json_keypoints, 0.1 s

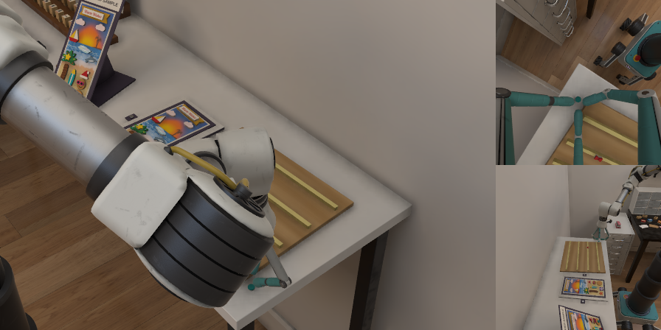R 382 -296 5, 3 0 -100, -10 99 0, 17, tips 0 -15 167, 13 8 167, -13 7 167. Base. Camera -70 -912 925, 45 62 -65, 81 -59 0
{"arm": {"points": [378.4, -296.3, 125.0, 383.8, -315.0, 5.2, 379.9, -277.9, 5.0], "thumb": [0.0, -15.0, 167.2], "index": [12.9, 7.6, 167.2], "middle": [-13.1, 7.5, 167.3]}, "base": [0.0, 0.0, 0.000]}

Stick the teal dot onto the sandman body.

{"arm": {"points": [376.4, -295.7, 113.6, 385.9, -311.3, -6.1, 382.4, -278.6, -6.1], "thumb": [0.0, -14.0, 167.2], "index": [11.9, 7.6, 167.2], "middle": [-12.1, 7.5, 167.3]}, "base": [0.0, -0.1, 0.000]}
